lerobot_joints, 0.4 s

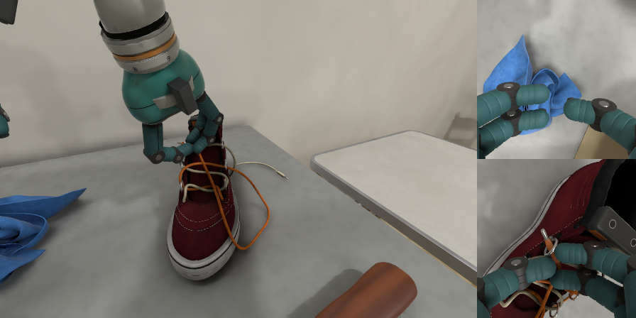R joints 89 27 -77 96 58 -96 144, 491 -11 911, 40 -19 -90, 46 -81 38, 0, tips 0 -9 130, 12 7 132, -12 2 129. L joints 113 68 -107 117 94 -61 96, 440 193 962, 16 -2 -99, -88 -45 -14, 11, tips 0 14 129, 12 -14 131, -12 -13 131. Torso joints 480. Base. Head -12 30. Camera 197 -19 1059, 85 -18 -50, -21 -98 0
{"right_j1.pos": 88.9, "right_j2.pos": 26.6, "right_j3.pos": -76.7, "right_j4.pos": 95.5, "right_j5.pos": 58.3, "right_j6.pos": -95.7, "right_j7.pos": 144.1, "right_grip.pos": 0, "right_thumb_x.pos": 0.0, "right_thumb_y.pos": -9.3, "right_thumb_z.pos": 129.9, "right_index_x.pos": 11.5, "right_index_y.pos": 6.9, "right_index_z.pos": 131.9, "right_middle_x.pos": -11.5, "right_middle_y.pos": 1.7, "right_middle_z.pos": 129.4, "left_j1.pos": 113.4, "left_j2.pos": 68.1, "left_j3.pos": -107.1, "left_j4.pos": 117.5, "left_j5.pos": 93.6, "left_j6.pos": -60.9, "left_j7.pos": 96.3, "left_grip.pos": 9, "left_thumb_x.pos": 0.0, "left_thumb_y.pos": 14.4, "left_thumb_z.pos": 129.4, "left_index_x.pos": 11.5, "left_index_y.pos": -13.8, "left_index_z.pos": 130.9, "left_middle_x.pos": -11.5, "left_middle_y.pos": -13.4, "left_middle_z.pos": 130.7, "t1.pos": 479.7, "forward.pos": 0.0, "left.pos": 0.0, "turn_left.pos": 0.0, "pan.pos": -12.0, "tilt.pos": 30.1}

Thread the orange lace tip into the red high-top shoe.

{"right_j1.pos": 89.3, "right_j2.pos": 26.5, "right_j3.pos": -78.0, "right_j4.pos": 96.5, "right_j5.pos": 56.2, "right_j6.pos": -95.3, "right_j7.pos": 145.6, "right_grip.pos": 0, "right_thumb_x.pos": 0.0, "right_thumb_y.pos": -4.6, "right_thumb_z.pos": 126.8, "right_index_x.pos": 11.5, "right_index_y.pos": 1.6, "right_index_z.pos": 129.2, "right_middle_x.pos": -11.5, "right_middle_y.pos": 1.2, "right_middle_z.pos": 129.0, "left_j1.pos": 113.5, "left_j2.pos": 68.2, "left_j3.pos": -107.0, "left_j4.pos": 117.5, "left_j5.pos": 93.6, "left_j6.pos": -60.9, "left_j7.pos": 96.3, "left_grip.pos": 9, "left_thumb_x.pos": 0.0, "left_thumb_y.pos": 14.4, "left_thumb_z.pos": 129.4, "left_index_x.pos": 11.5, "left_index_y.pos": -13.7, "left_index_z.pos": 131.0, "left_middle_x.pos": -11.5, "left_middle_y.pos": -13.6, "left_middle_z.pos": 130.7, "t1.pos": 479.3, "forward.pos": 0.0, "left.pos": 0.0, "turn_left.pos": 0.0, "pan.pos": -12.0, "tilt.pos": 30.2}
